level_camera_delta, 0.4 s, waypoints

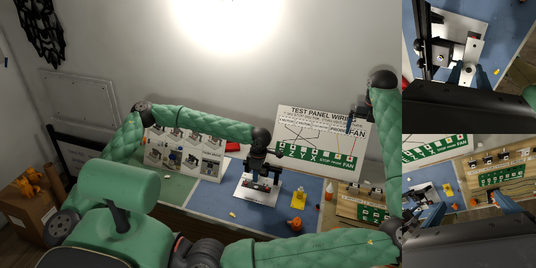R 577 714 927, 0 100 0, 92 0 -39, 110. L 193 952 962, 0 100 0, -38 0 -92, 31. Base. Camera 1078, -3 60 80, 100 5 0

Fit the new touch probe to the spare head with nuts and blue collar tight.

R499499500 L502513501500501500490 B500500500
